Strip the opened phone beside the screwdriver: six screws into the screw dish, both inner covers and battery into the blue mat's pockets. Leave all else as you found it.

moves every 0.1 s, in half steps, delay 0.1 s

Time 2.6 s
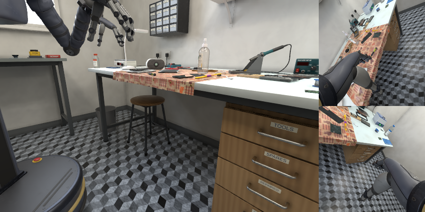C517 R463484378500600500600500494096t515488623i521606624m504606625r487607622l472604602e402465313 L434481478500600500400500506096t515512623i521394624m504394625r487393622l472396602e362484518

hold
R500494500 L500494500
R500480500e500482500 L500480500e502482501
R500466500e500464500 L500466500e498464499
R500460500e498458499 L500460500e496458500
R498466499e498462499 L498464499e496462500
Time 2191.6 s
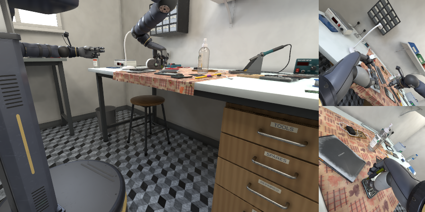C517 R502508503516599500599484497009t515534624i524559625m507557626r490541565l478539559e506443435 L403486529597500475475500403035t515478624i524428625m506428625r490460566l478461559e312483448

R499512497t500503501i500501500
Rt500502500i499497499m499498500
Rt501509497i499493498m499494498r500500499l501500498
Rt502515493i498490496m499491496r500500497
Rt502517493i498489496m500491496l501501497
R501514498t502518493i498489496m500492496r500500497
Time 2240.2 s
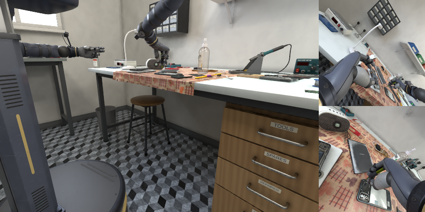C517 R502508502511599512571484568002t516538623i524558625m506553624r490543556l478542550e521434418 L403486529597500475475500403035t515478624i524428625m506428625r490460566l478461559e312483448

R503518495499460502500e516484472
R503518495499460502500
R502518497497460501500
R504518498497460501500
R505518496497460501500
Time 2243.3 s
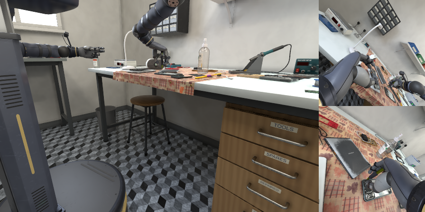C517 R502508503515599505596484521023t515528624i523566626m506566625r490540565l478539559e511441430 L403486529597500476476500403035t515478624i524428625m506428625r490460566l478461559e312483448

R498514499497530501500
R499514497
hold
hold
hold
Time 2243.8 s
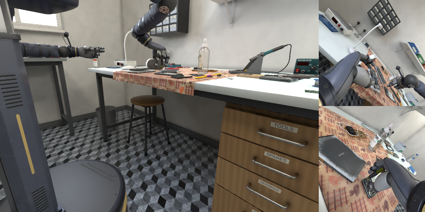C517 R502508503516599501599484497023t515528625i523566626m506566625r490540566l479539560e506444435 L403486529597500475475500403035t515478624i524428625m506428625r490460566l478461559e312483448

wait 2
Rt500506500i500494500m500495500
hold
Rt500506500i500494500m500495500
Rt500506500i500494500m500495500
Rm500495500
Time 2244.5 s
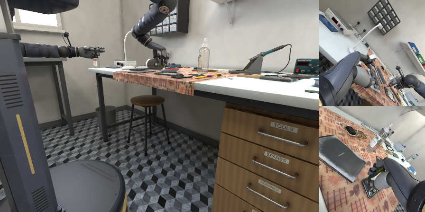C517 R502508503516599501599484497011t515534625i524560626m506561625r490540566l479539560e506444435 L403486529597500475475500403035t515478624i524428625m506428625r490460566l478461559e312483448

Rt500501499i500498499m500498500
Rt501507497i499495498m500498499r500500499l500500499
Rt501514495i498492497m500496497r500500497l500500497
Rt502517493i498490496m500494496l501500497
R502516497t502518493i498490496m500494497r500500497
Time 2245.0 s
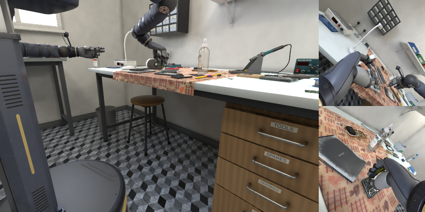C517 R502508503516599501599484497004t515538624i524558626m506557624r490540564l479539558e506444435 L403486529597500475475500403035t515478624i524428625m506428625r490460566l478461559e312483448

R502518497499498502500t502518493i498489496r500500497l501501497
R502518497497492501500e505498496
R502518497497486501500r500500497e510494492
R503518495499484502500r500500497l500500498
R503518495499480502500
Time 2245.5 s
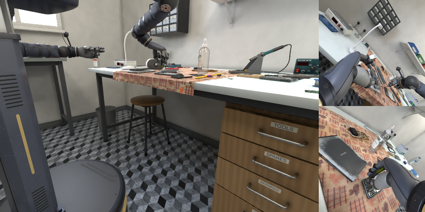C517 R502508503516599502599484504003t514539624i524557625m506556624r490540560l479540554e507442434 L403486529597500475475500403035t515478624i524428625m506428625r490460566l478461559e312483448

R503518492497474501500
R503518492497470501500t503518493r499501498l500501498
R503518495497466501500
R504518493497464501500
R504518493497462501500r500502499l500501499e525486469
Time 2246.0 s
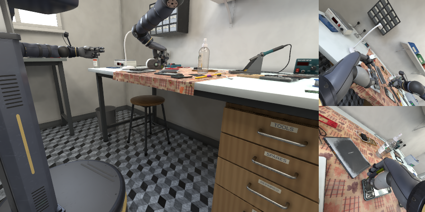C517 R502508503515599506594484530003t515539624i524557625m506556624r490541557l479541552e512440428 L403486529597500475475500403035t515478624i524428625m506428625r490460566l478461559e312483448

R504518493497460501500e525484469
R504518493497460501500e524486466
R504518493497460501500e523490465
R506518494497460501500e523486465
R506518494499460502500
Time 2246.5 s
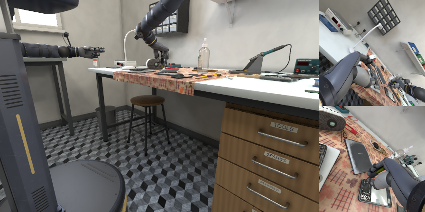C517 R502508502512599511576483562003t515539624i524557625m506556624r490542556l478541551e519436420 L403486529597500475475500403035t515478624i524428625m506428625r490460566l478461559e312483448

R506518494497460501500
R506518494497460501500
R506518494497460501500
R506518494497460501500
R505518496497460501500e511482479
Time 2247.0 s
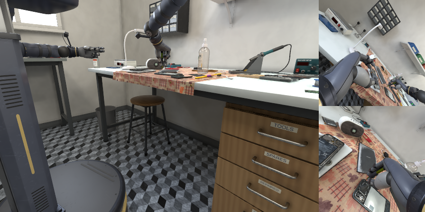C517 R502508502507599515548484586003t515539624i524557625m506556624r490542556l478541551e524431411 L403486529597500475475500403035t515478624i524428625m506428625r490460566l478461559e312483448

R505518496497460501500e510478485
R505518496500462500500
R505518496499466502500t504518493i497489496
R505518496497470501500
R505518496497472501500
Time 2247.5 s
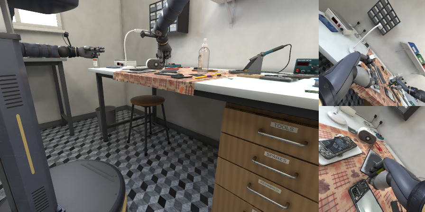C517 R503508502502599517515483597003t515539624i524557626m506556624r490542556l478541551e527425406 L403486529597500475475500403035t515478624i524428625m506428625r490460566l478461559e312483448

R505518496497476501500
R504518498498482499500
R504518498498486499500
R504518498497490501500
hold
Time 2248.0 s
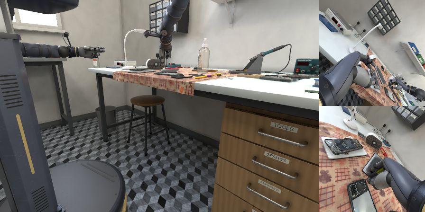C517 R503508502499599517497483599003t515539624i524557626m506556624r490542556l478541551e527420408 L403486529597500475475500403035t515478624i524428625m506428625r490460566l478461559e312483448

hold
hold
R502514497t502509497i499494498m500498499
R501512498498502499500t500499500i500499500m500499500
R500514500498518499500t500498500i500501500m500501500
R498514499497540501500t500498500i499503500m500503500e497544491
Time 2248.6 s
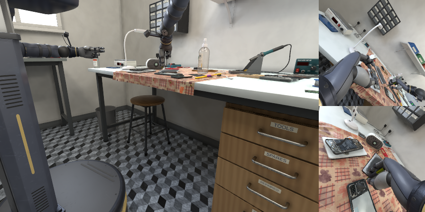C517 R503508502499599516499484599005t515537624i525558626m506556624r490542556l478541551e527419408 L403486529597500475475500403035t515478624i524428625m506428625r490460566l478461559e312483448

R498514496497562501500t500497500i500504500m500505500e492552497
R497514498500578500500t500493500i500508499m500509500r500499502l500499501e484556518
R497514501500584500500t500493500m500507501r500497503l500498505e475550543
R497514501497586501500i500504500m500504501r500498506e467544559
R496514500497586501500r500499504e457542570
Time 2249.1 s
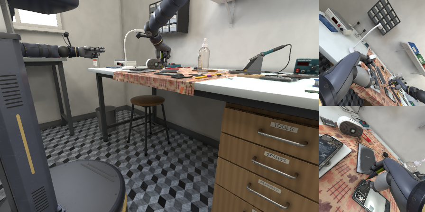C517 R503508502508599514559484579021t515530624i524566625m506566625r490540559l478540554e524431411 L403486529597500475475500403035t515478624i524428625m506428625r490460566l478461559e312483448

R496514500498584499500r500500503l501500502e451540573
R497512501498584499500r500500502l501500502
R496512502497582501500r500500502
R496514502497570501500r500500502l500500502
R497514501497552501500r500500502l500500502
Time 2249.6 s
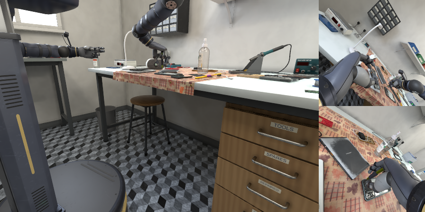C517 R502508503515599504598484515022t515528624i524566626m506566625r490540563l479539557e511441429 L403486529597500476476500403035t515478624i524428625m506428625r490460566l478461559e312483448

R498512499497528501500r500500502
hold
Rr500500501
hold
hold
hold
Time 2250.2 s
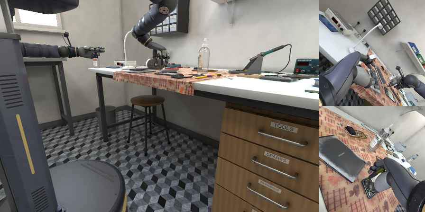C517 R502508503516599501599484497022t515528624i524566626m506566625r490540566l478539559e506444435 L403486529597500475475500403035t515478624i524428625m506428625r490460566l478461559e312483448

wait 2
Rt500504500i499494499m500496500
hold
Ri500494500m500495500
Rt500503500i500496500m500495500
Rt500503500i500496500m500495500
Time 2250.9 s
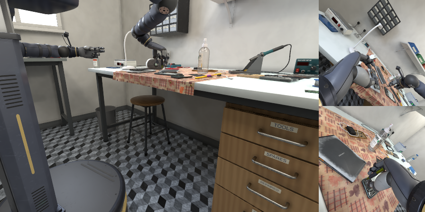C517 R502508503516599501599484498013t515532624i524560625m506561625r490540566l478539559e506444435 L403486529597500475475500403035t515478624i524428625m506428625r490460566l478461559e312483448

Rt500503500i500498500m500495500
Rt500503500i499500500m500497500
Rt500503501i500501500m500501500
Rt500503499i499496499m500498499
Rt501510496i499492498m500494497r500501498l501500498
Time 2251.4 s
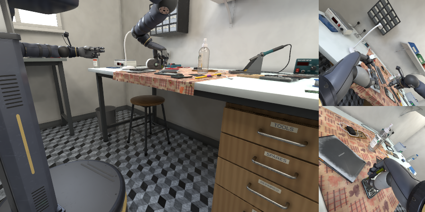C517 R502508503516599501599484497008t515536625i524560626m506558625r490540566l478539559e506444435 L403486529597500475475500403035t515478624i524428625m506428625r490460566l478461559e312483448

Rt502517493i498489496m499490495r500500497
Rl501500497
R499514497t502517493i498489496r500500497
R499516497m500494497r500500497l500500498
R499518497499498502500m500495498r500500497l500500498
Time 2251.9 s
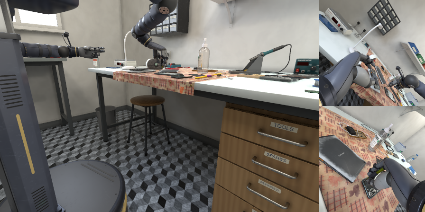C517 R502508503516599501599484497002t515538623i524557625m505553623r490540562l479539556e506444435 L403486529597500475475500403035t515478624i524428625m506428625r490460566l478461559e312483448

R501518498499494502500t502516494r500500497l500501498e504498498
R502518497499488502500
R502518497499482502500i498488496r500501497l500501498
R502518497497478501500
R500518496497474501500
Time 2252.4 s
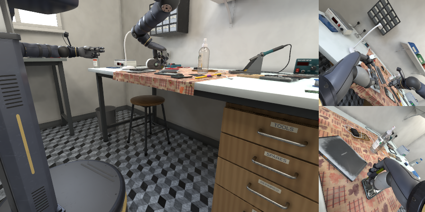C517 R502508503516599503598484508001t515538623i524557626m505552623r491541558l479541553e508443433 L403486529597500475475500403035t515478624i524428625m506428625r490460566l478461559e312483448

R502518494499470502500m500497499r499501499l500501498
R502518494499466502500
R503518495497464501500
R503518495497462501500t503514495i497490496m501498500r500501499e526482471
R503518495499460502500t503513495
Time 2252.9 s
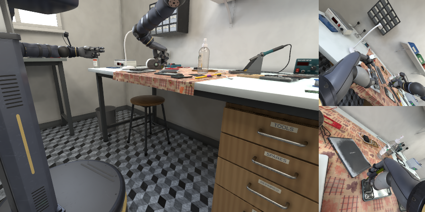C517 R502508503515599507591483537001t514538623i525556626m505552624r490542557l478542551e514441426 L403486529597500475475500403035t515478624i524428625m506428625r490460566l478461559e312483448

R503518495499460502500m500499500r500502499
R503518495496460502500t503512496
R502518497497458501500t503511496i497491496m500500499
R503518495497458501500
R503518495497460501500m501501500
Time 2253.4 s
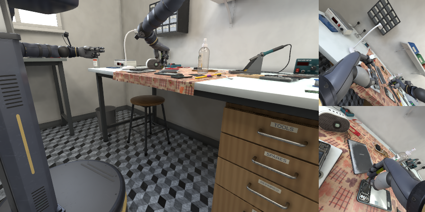C517 R502508502512599512571483568002t514538623i524556625m506552624r490543556l478542551e520435417 L403486529597500475475500403035t515478624i524428625m506428625r490460566l478461559e312483448

R503518495499460502500t504515495i497489496m500498500e517484470
R503518495499460502500t504516494i497488496
R503518495497460501500t504517493i497487495m500497499
R502518497497460501500
R505518496497460501500t503516494m500498500
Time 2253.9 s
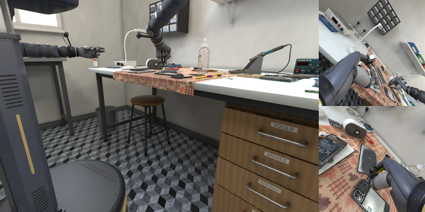C517 R503508502507599515541483590001t515538623i524557626m506552624r490543556l478542551e525430409 L403486529597500475475500403035t515478624i524428625m506428625r490460566l478461559e312483448

R505518496499462502500t503515495m500499500
R502518497499466502500e505480496
R502518497497468501500t503514495i497489495e503478502
R504518498497472501500t503512496i497489496m500501500
R502518497497478501500t503510497i497490497m500501501
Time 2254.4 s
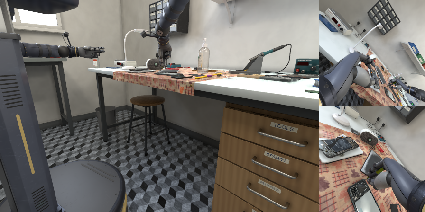C517 R503508502501599517510483598001t515538624i524557625m506552624r490543556l478542551e527424407 L403486529597500475475500403035t515478624i524428625m506428625r490460566l478461559e312483448

R502518497497482501500
R502518497497484501500i498490496m501501501
R502518497497490501500t503509497i498491496
R502518497497496501500t503507498i498492497m501502501
Rt502506498
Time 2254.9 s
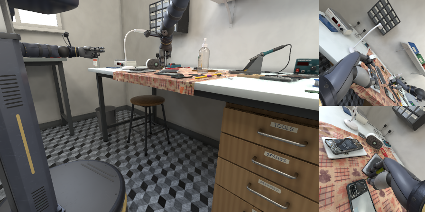C517 R503508502499599517496483599002t515538624i524557626m506552625r490543556l478542551e527420408 L403486529597500475475500403035t515478624i524428625m506428625r490460566l478461559e312483448

Rt502507498
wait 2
R499516497t501504499i499496499m500501501
R499514497497502501500t500501500i500501500m500501500
R498514499497518501500t500498500i500501500m500502500
R497514498499540502500t500497500i500503500m500503500
R495514497500562500500t500496500i500503500m500505501e492558495
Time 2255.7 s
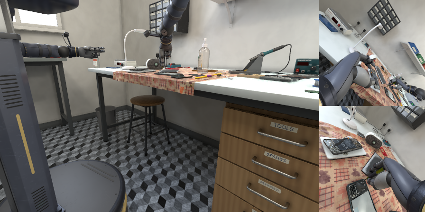C517 R503508502500599516502484599005t515536624i524559626m506553624r490543556l478542551e527421408 L403486529597500475475500403035t515478624i524428625m506428625r490460566l478461559e312483448

R497514498498578499500t500492500i500507500m500512501r500499502l500499501e483556520
R496514500497584501500t500494500i500505499m500513500r500496504l501498505e475550543
R494514501499584502500m500509500r500499505l500499504e467544559
R494512501500584500500m500503500r500499503l501498504e458542568
R497514501498586499500m500499500r500501504l500499504e450544570
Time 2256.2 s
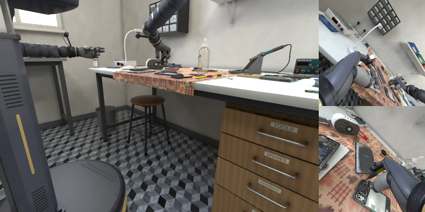C517 R502508503509599513565484574022t515529624i524566625m506567625r490541560l478540554e522434414 L403486529597500475475500403035t515478624i524428625m506428625r490460566l478461559e312483448

R497514501497586501500l501499504e442540575
R496512502497582501500r500501503l500501503
R496512502497568501500r500500502l500500502
R497512501497552501500l500500501
R499512497497530501500r500499501
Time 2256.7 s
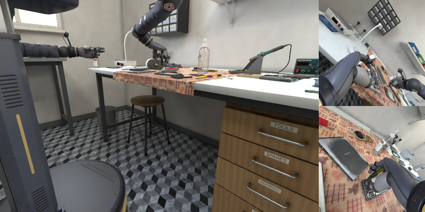C517 R502508503515599504598484510023t515528624i524566625m506566625r490542564l478539559e509443432 L403486529597500476476500403035t515478624i524428625m506428625r490460566l478461559e312483448

Rr500499501
hold
hold
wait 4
Rt500503500i500496500m500497500
R498512499t500504500m500496500
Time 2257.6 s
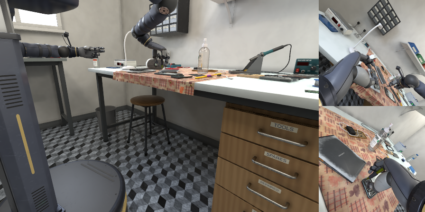C517 R502508503516599501599484497023t515528624i524566625m506566625r490540566l478539560e506445434 L403486529597500475475500403035t515478624i524428625m506428625r490460566l478461559e312483448

Ri500496500
Rt500503500i500495500m500496500
Rt500503500m500496500
Rt500503500i500495500
Rt500503500i500496500m500496500
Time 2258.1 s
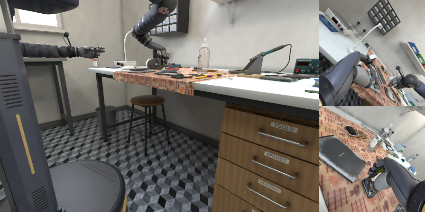C517 R502508503516599501599484497012t515533624i524559625m506560625r490540566l478539560e505445435 L403486529597500475475500403035t515478624i524428625m506428625r490460566l478461559e312483448

Rt500504501i499500500
Rt500501500i499498499m500501500
Rt501506497i499495498m500498498r500500499l501500499
Rt501513494i498491497m500494497r500500497l501500497
Rt502517493i498489496m500492496
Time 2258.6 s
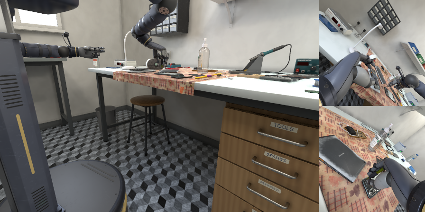C517 R502508503516599501599484497007t515536624i524558625m506558625r490540565l479539559e505445435 L403486529597500475475500403035t515478624i524428625m506428625r490460566l478461559e312483448

Rr500500497l501500497
R502516497r500500497l501501497
R502518497
R500518496497494501500r500500497l500500498
R502518497497490501500l500500498
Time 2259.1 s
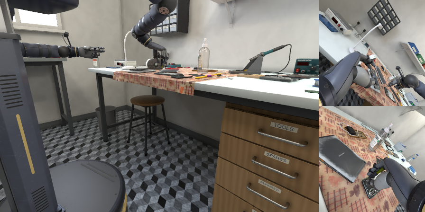C517 R502508503516599501599484497004t515538623i524557625m506556624r490540561l479540555e505445434 L403486529597500475475500403035t515478624i524428625m506428625r490460566l478461559e312483448

R503518495499484502500r500501497l500500498
R502518494499480502500
R502518494497478501500e518490483
R503518495497474501500m499494498r499501499l500501499
R503518495497468501500
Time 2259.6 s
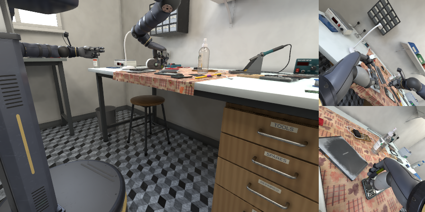C517 R502508503516599504598484512003t516538623i524557625m506556624r490541557l479540552e509443431 L403486529597500475475500403035t515478624i524428625m506428625r490460566l478461559e312483448

R502518494497464501500
R504518493499462502500t500516494m500496498r500501499l500501499
R504518493499460502500
R504518493497460501500
R504518493497460501500e523484467
